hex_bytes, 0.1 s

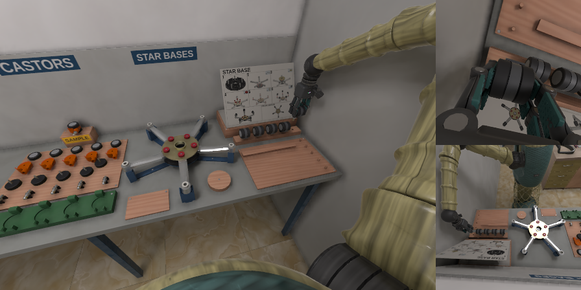R 409 477 798, -1 100 5, -96 0 -28, 44. Base. Head -24 42. Camera 625, 0 67 75, 100 1 0

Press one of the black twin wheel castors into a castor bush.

7D991578B7F68057D0C60800800800800800
